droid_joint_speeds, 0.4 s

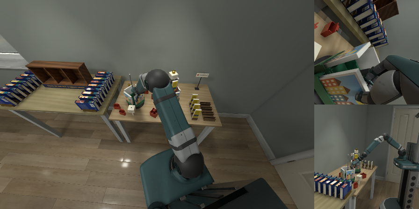R joints -8 48 92 -6 -34, 735 90 176, 29 -30 -91, 82 57 7, 9, tips 16 33 125, 22 57 125, 5 56 126. Torso joints 646. Base. Head -19 50. Camera 13 148 873, 60 -21 -77, -32 -95 0

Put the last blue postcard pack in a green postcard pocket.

[0.00, 0.00, 0.00, 0.00, 0.00, 0.75, -0.003, -0.013, 0.000, 0.000, 0.022, 0.000, 0.000, 0.024, 0.001, 0.000, 0.000, 0.000, 0.000, 0.00, 0.00]
